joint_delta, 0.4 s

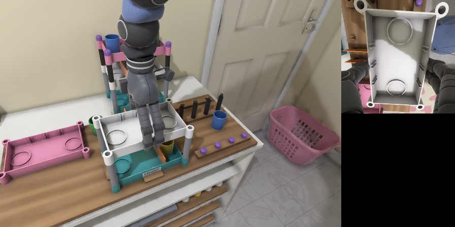R joints 127 30 -127 115 -63 21 12, 696 -148 179, 1 -1 -100, -93 37 -1, 120, tips 0 -72 177, 15 70 178, -15 70 178. Torso joints 600. Base. Camera 383 116 577, 48 -58 -66, -74 -67 6

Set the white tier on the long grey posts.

R498501499500501498500493t500501500i500499500m500499500 B500500500
